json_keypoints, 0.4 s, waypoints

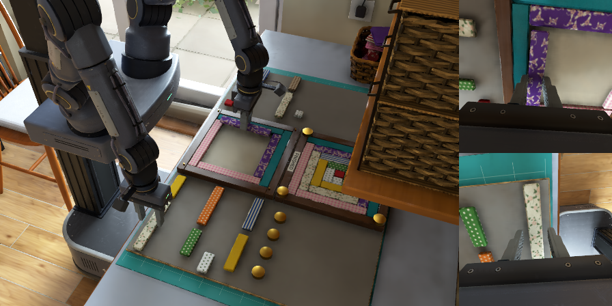R 335 -356 786, 0 0 -100, -100 0 0, 40. L 434 45 802, -6 0 -100, 0 -100 0, 24. Camera 785 -948 1716, -27 66 -70, 93 37 -1
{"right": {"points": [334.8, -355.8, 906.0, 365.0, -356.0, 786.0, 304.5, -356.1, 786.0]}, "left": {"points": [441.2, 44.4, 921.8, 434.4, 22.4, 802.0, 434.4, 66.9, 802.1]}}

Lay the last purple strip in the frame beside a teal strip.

{"right": {"points": [334.0, -355.4, 893.0, 364.7, -355.7, 773.1, 304.3, -355.9, 772.9]}, "left": {"points": [446.4, 45.7, 911.0, 439.7, 35.4, 791.2, 439.7, 55.9, 791.2]}}
